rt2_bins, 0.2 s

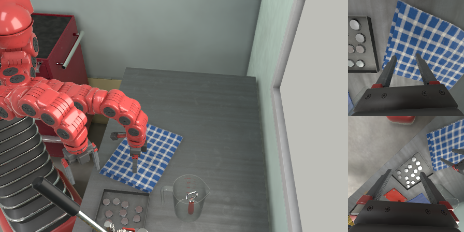R 644 127 230, 0 0 -100, 0 100 0, 80. L 599 344 57, -7 -6 -100, -78 63 2, 54. Camera 1349 -79 1184, -54 45 -71, 63 78 1

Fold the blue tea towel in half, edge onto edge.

0 128 128 128 128 128 128 0 131 109 130 125 130 92 83
